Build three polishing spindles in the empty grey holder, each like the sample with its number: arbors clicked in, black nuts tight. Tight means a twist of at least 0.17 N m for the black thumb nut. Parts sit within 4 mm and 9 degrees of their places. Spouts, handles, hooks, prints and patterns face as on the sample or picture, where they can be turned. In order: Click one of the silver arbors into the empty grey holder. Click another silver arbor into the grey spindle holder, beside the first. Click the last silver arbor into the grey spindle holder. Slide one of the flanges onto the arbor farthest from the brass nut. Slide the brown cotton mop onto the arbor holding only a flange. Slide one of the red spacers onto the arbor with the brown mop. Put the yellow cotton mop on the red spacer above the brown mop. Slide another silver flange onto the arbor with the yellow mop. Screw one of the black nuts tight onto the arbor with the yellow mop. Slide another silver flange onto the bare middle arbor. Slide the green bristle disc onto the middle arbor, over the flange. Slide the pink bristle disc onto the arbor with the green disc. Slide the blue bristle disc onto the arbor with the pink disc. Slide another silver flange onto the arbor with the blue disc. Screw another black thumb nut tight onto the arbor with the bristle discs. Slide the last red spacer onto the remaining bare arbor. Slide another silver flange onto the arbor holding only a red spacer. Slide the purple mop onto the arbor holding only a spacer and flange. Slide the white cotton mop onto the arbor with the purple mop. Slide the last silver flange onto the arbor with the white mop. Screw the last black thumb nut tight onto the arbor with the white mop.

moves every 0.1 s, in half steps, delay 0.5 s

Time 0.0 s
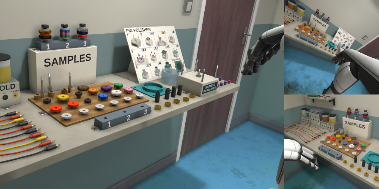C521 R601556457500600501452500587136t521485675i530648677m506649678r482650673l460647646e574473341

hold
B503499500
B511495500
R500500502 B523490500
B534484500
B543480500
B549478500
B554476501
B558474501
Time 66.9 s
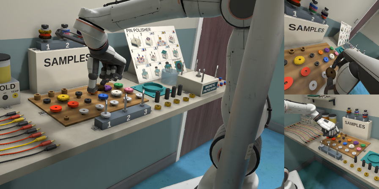C521 R472591491495600506533496594025t524535655i524596657m509564589r486560580l469560572e561505416

R505514494
hold
hold
hold
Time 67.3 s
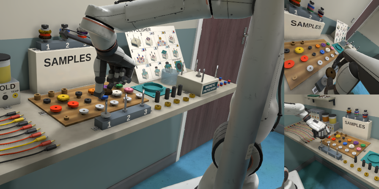C521 R479589474495600506533496594025t524535655i524596657m509564589r486560580l469560572e573504411

R502502502502500498500t500508497i502491496r500501499
R502504502506500497500t500509497i502490496
R502506502508500497500
R502506500508500497500
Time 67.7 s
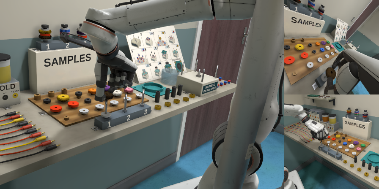C521 R479590474496600504533497594025t524535655i524596657m509564589r486560580l469560572e572504412

R502506500
R502506500502500500500
R502506502
R502508500
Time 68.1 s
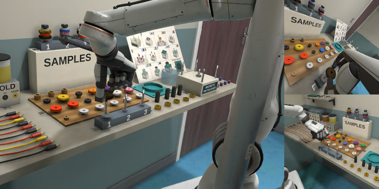C521 R479591474498600508533493594025t523534654i524596657m509564589r486561579l469560572e571504412

R502508500
R502508500
R502510500
R502510500
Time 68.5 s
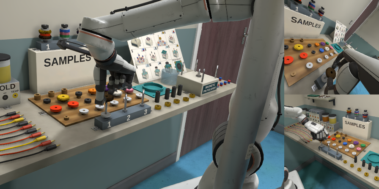C521 R479593474499599511533490594025t523534654i524596657m509564589r486561579l469560572e570504412

R502510500
R502510500
R502510500
R502510500
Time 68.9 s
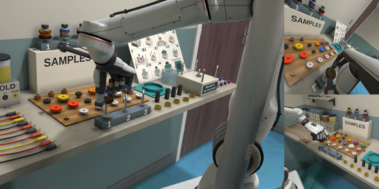C521 R479595474499599511533490594025t523534654i524596657m509564589r486561579l469560572e570504412

R502498500
hold
hold
hold
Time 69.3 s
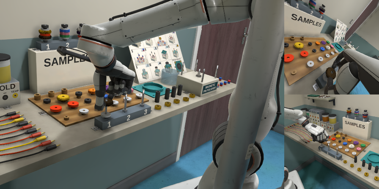C521 R479597474498599511533490594025t523534654i524596656m509564589r486561579l469560572e569504412

hold
hold
hold
R502500500
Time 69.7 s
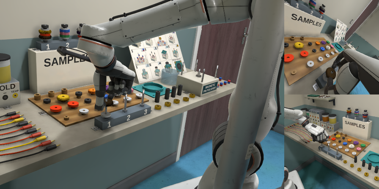C521 R479597474499599511533490594025t523534654i524596656m509564589r486561579l469560572e569504412

R502502500
R502506500
R502510500
R502510500
R502510500
R502510500
R502510500
R502510500
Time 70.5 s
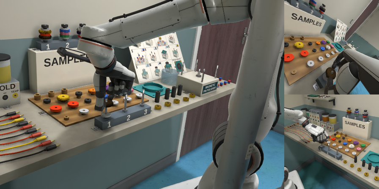C521 R479598474499599511533490594025t523534654i524596656m509564589r486561579l469560572e569504413

R502510500
R502508500
R502508500
R502510500
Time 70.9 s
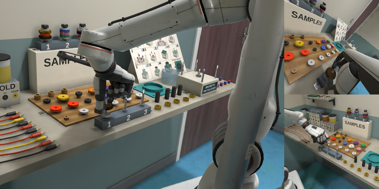C521 R479601474499599511533490594025t523534654i524596656m509564589r486561579l469560572e568504413

R502510500
R502510500
R502508500
hold
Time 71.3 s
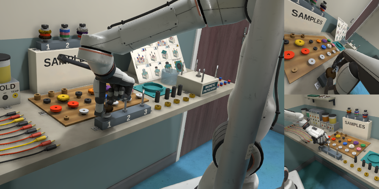C521 R479603474499599511533490594025t523534654i524596656m509564589r486561579l469560572e567504413

R502500500t502509498
hold
hold
Rt500505499i500495498
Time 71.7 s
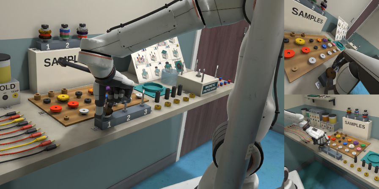C521 R479606474499599511533490594025t523534654i524596656m509564589r486561579l469560572e566504413

R502496500t499500500i500499500
Rt499499500i500501500
R502494500t499498500i500502500
R502488502t500498500i500502500
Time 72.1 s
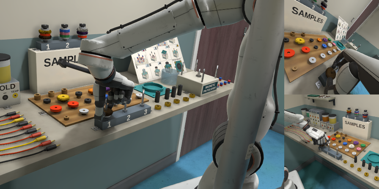C521 R479606474499599511533490594025t524534654i524596656m509564589r486561579l469560572e566504413

R500478502t499497501i500502500
R488460505500494500500t499497503i500503500
R471452510498486498500t500499501i500503501m500498507r500498506l501497504
R453470514496476498500t500501500i499502501m500497510r500498505l500498504
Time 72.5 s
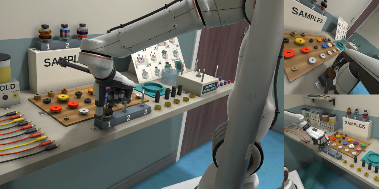C521 R479605474499599511533490594028t523532655i524598657m509564589r486561579l469560572e566504413

R444498517496472498500m500498511r500497509l501497508
R452508516498476500500t500501500m500500508r500499506l501499504
R469508509498484502500m500500506r500500505
R486504503m500500504r500500503l500500502
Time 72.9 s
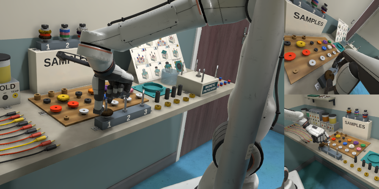C521 R476597475499599510528491595032t522529657i524601657m509564591r486560581l469559573e567504413

Rr500500503
Rr500500503l500500502
Rr500499502l501500502
Rl501500502
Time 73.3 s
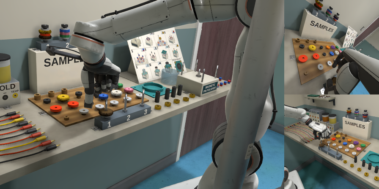C521 R466598478499600507512493599030t523531656i523602658m509562603r486558590l469556580e562505414

Rl501500502
Rt500499501i500502502m500500501
Rt501492510i500512512m499501516
Rt501476519i504529519m498513544
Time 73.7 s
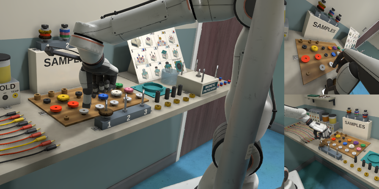C521 R465598478498600507511493599030t523531656i523602658m509562605r486557593l470556583e562505414

Rt500463517i504538515m499553565
Rt501464508i507530506m501582552
Rt499479500i508515500m502560526
Rt498492498i506505499m501533502
Rt498498499m501514499
hold
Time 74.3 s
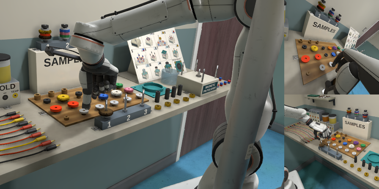C521 R465598478498600507511493599061t524514672i524626675m507567639r486557594l470556584e562505414

R500498502500498500500t499507501i501494501m500494500
R490498505500494500500t500513501i500488501m500488500
R479500508498488500500t500517501i500485501m500488500
R465502511498482500500t500513500i500488500m500489500
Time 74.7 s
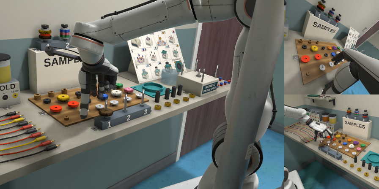C521 R465598478498600507511493599136t522486676i533648677m509641678r486557594l470556584e562505414

R453500514498476500500t500513500i500488500m500488500
R448500516496474500500t500514500i500488500m500488500
R450500516496474500500t500514500i500488500m500488500
R450498516498474500500t500512500i500488500m500488500
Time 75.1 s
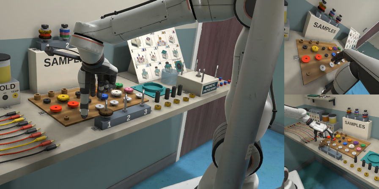C521 R463598479498600507508493599122t521495676i533639678m509638678r486557594l470556584e561505415

R448498516498474500500t500510500i500488500m500488500l500499500
R448500518498474502500t500509500i500488500m500488500
R448500516496476502500t500508500i500488500m500488500
R448498516496476500500t500508500i500490500m500489500
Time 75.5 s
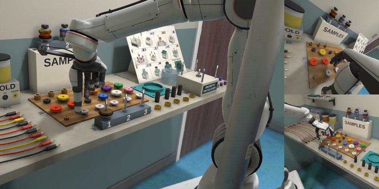C521 R453599482499600504490496599089t521513676i533622678m509623678r486557594l470556584e555506417

R455500514498476500500t500507500i500495500m500495500
R469510509500484502500t500502500i500497500m500497500
R486514503500492504500t500502500
R498510500i500497500m500498500
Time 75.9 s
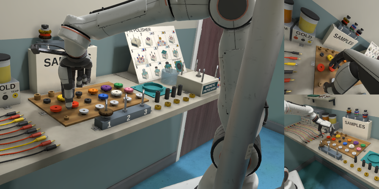C521 R441599486500600502471498596060t521526676i533607678m509607678r486557593l470555584e548507420

Rt500507499i500496499m500496499r500501497l501501498
Rt500501500i500499500m500499500r499500500l501500500
R502498500i500502500m500501500r500500501l500500501
R502500500
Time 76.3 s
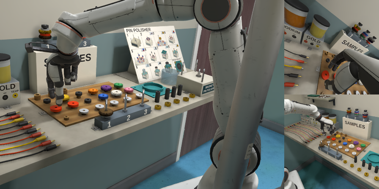C521 R433601488501600500458501591046t521532676i533599678m509600678r486557593l470555584e543509423

R502506500
R502514500
R502524500
R502528498
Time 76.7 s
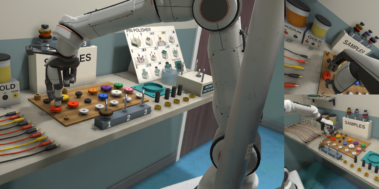C521 R433602488500600500457500590040t521536676i533596678m509597678r486557593l470555584e543509423

R502524498
R502516500
R502506500
hold
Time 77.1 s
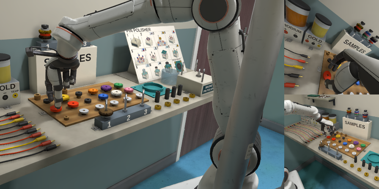C521 R432604488500600500457500590043t521534676i533599678m509598678r486557594l469555585e542509423

hold
hold
hold
hold
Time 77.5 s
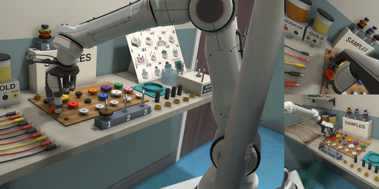C521 R432609488500600500457500590043t521534676i533599678m509599678r486557594l469555585e541510424

R504498500
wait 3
Rt500505500i500495500m500495500
hold
Ri500495500m500495500
Rt500499500i501500500m500495500
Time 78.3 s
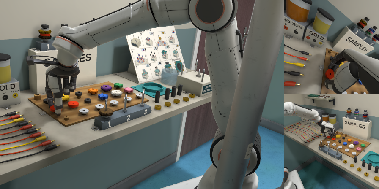C521 R432609488500600500457500590043t521534676i533599678m509599678r486557594l469555585e541510424

Ri500501500m500495500
Rt500503499i500498499m500500499
Rt501510498i499495499m500499499r500501497l501501497
Rr500500496l501501496
R502490498t500507499r500500496
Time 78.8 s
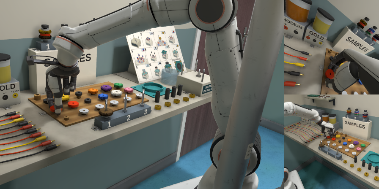C521 R433609488500600500457500590035t521537677i534594678m509593678r486557594l469555585e541510424

R502478498t500508499i499495499m500496499r500500496l501501496
R514460497t500509498m500495498r500500496
R533442493r500500496l501501497
R560440483t501511498i499494499r500501496l500501497
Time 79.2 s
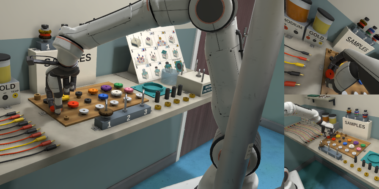C521 R433609488500600500457500590033t522539676i534594678m509593678r486558591l470556582e541510424

R582452475i499493499m500495499r499501496l500500497
R595464472t501513497i499492498m500494498r499501496l500501497
R597466472t501515497m500493498r499501497l500501497
R599466473r500501497
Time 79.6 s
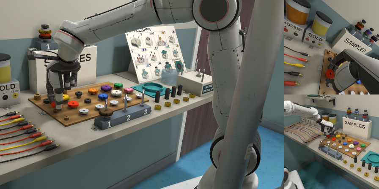C521 R436602487500600500457500590033t521539676i533594678m509592678r486557586l470557578e546508422

R601464473t501515496r500502498l500501498
R597466472
R586470475
R564486481498500496500r499502499
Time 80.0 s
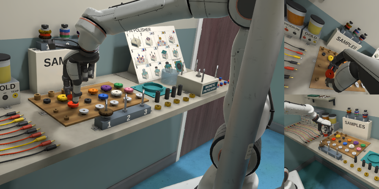C521 R454593482499600500457499590032t521539677i533593678m509592678r486558582l469559574e566504414

R533508491
R512516497
hold
hold
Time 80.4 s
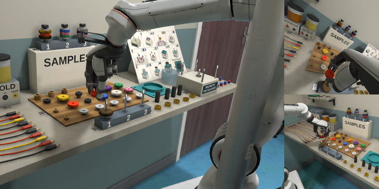C521 R474586475498600501457499590032t522540676i534593678m509592678r486560580l469560572e587506404

R502500500
hold
hold
R500500502
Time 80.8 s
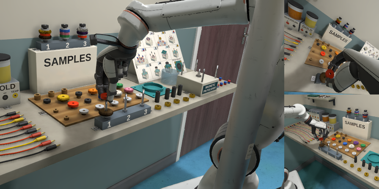C521 R479587474500600500457500590032t522540676i534593678m509592678r485561579l469560572e590507403

R500502502
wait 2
R502498500
R502500500t501520495i499489497m499491496
R502504500t501521494m499490496
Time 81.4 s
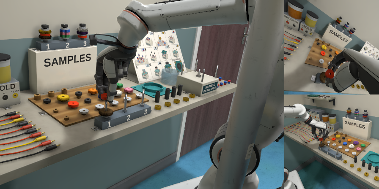C521 R479588474500600500457500590032t522540676i534593678m509592678r485561579l469560572e590507403

R502508500t501522494i498488497m499489496
R502508500i498488497
R502506500
R502506500
R502508500
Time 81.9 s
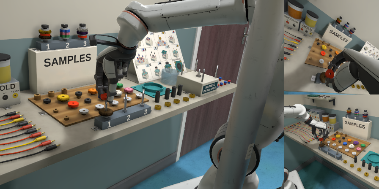C521 R479588474500600500457500590031t521540676i534593678m509592677r485561579l469560572e590507403

R502510500
R502510500
R502510500
R502510500
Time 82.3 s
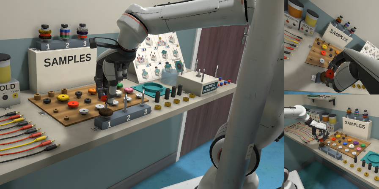C521 R479590474500600500457500590031t521540676i534593678m508592677r485561579l469560572e589507403

R502510500
R502510500
R502510500
R502498500
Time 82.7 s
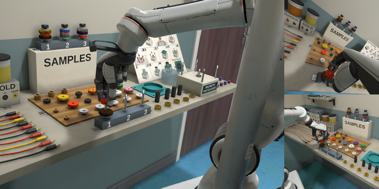C521 R479592474500600500457500590031t521540676i534593678m508592677r485561579l469560572e589507403

hold
hold
hold
hold
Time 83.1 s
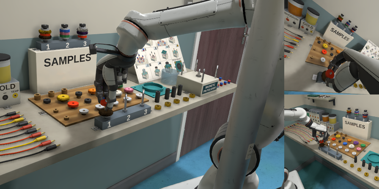C521 R479593474500600500457500590031t521540676i534592678m508591677r485561579l469560572e589507403

hold
hold
R500502500
hold
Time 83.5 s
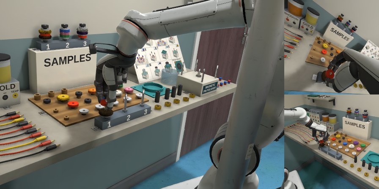C521 R479593474500600500457500590031t521540676i534592678m508592677r485561579l469560572e589507403

R500506500
R500510500
R500512502
R502508502
R502506500
R502508500
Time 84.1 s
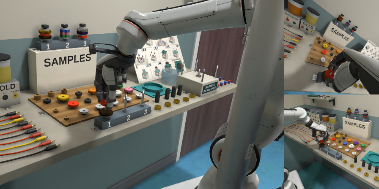C521 R479594474500600500457500590031t521540676i534592678m508591677r485561579l469560572e588507403

R500508500
R502510500
R502508500
R502506500
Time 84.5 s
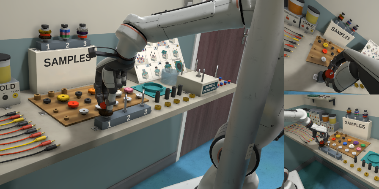C521 R478596474500600500457500590031t521540676i534592678m508591677r485561579l469560572e588507404

hold
hold
Rt501514497i499492498m500494498
Rt500503500i500498500m500498500
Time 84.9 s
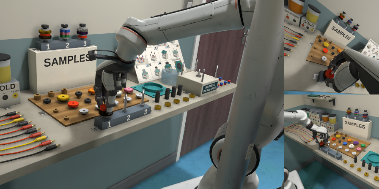C521 R478598474500600500457500590031t521540676i534592678m508591677r485561579l469560572e587507404

R500498500t500499500i500501500m500501500
R500496500t500499500i500502500m500502500
R502490500t500499500i500502500m500502500
R502478500t500498500i500502500m500502500
R498456504t500494500i500506500m500507500r500499502l500499502
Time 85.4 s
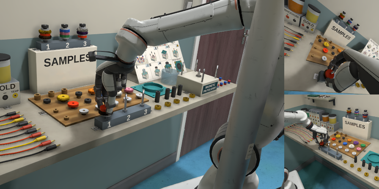C521 R478598474500600500457500590032t521539677i534592678m508591677r485561579l469560572e587506404

R489438509500502500500t500494500i500507500m500508500r501495505l501496504
R470440525500508500500t501496500r500499507l500498506
R450458542500512500500r500499505l502497505
R435490555500514498500m501501500r500502506l501499507
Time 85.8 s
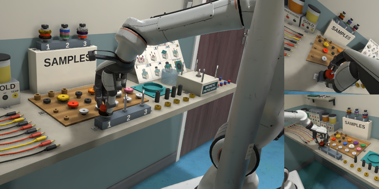C521 R478597474500600500457500590036t521537677i534595678m508594678r485561579l469560572e588507404

R430516560500514500500r500501505l501499506
R430530560502514500500r500501504l500501504
R430532560502516502500r500499502l501500502
R428530560502516502500r500499502
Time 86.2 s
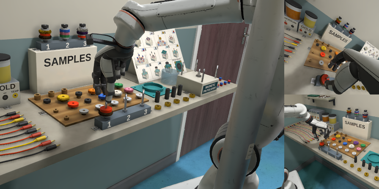C521 R474585478500600500461500592049t521531677i534602678m508602678r486558585l469557577e582505407

R428530560502516502500
R427532560502516502500r500499501
R431530558504516502500r500499501
R437528555504514502500r500499501
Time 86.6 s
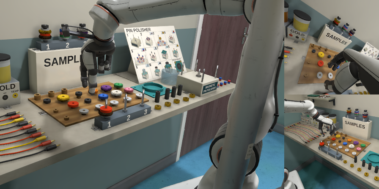C521 R459588491501600499471501596050t521531677i534602678m509602678r486560591l469556584e561505417

R446526547502512502500
R467524529502508502500
R487520513
R500510502
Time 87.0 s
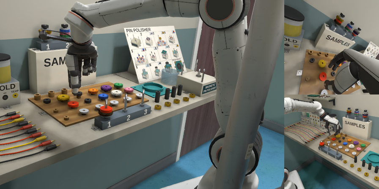C521 R443595504501600499483501598050t521531677i534602678m509602678r486558593l470555584e540511427

hold
hold
R502498500
R502498500
